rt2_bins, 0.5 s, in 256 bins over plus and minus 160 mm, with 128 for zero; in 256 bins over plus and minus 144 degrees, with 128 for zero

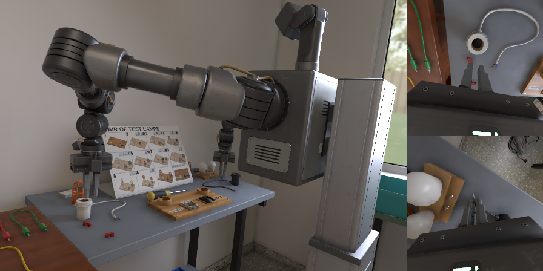R 582 -355 27, 0 0 -100, -75 -66 0, 7. L 500 403 96, 0 -1 -100, -14 -99 0, 13. Base. Camera -284 787 403, 66 -74 -12, -73 -67 9

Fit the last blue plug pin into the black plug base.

0 92 185 155 128 128 170 255 128 128 128 128 128 128 225 128 128 128
